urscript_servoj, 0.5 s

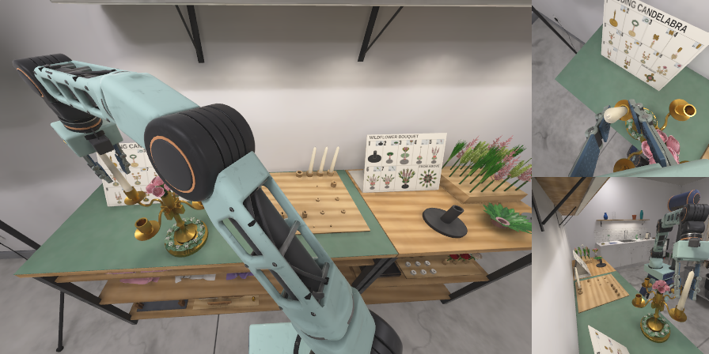R joints -50 38 10 51 -10 70 6, 441 564 347, 24 27 -93, 79 -62 2, 38. Torso joints 390. Base. Camera 5 132 676, 76 -3 -64, -4 -100 0
servoj([-0.8739, 0.6651, 0.1747, 0.8929, -0.1704, 1.2279, 0.1091])
rq_move(185)
set_torso([0.390])
set_base([0.000, 0.000, 0.0000])

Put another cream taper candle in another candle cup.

servoj([-0.8612, 0.5743, 0.1801, 0.9990, -0.1613, 1.2125, 0.1128])
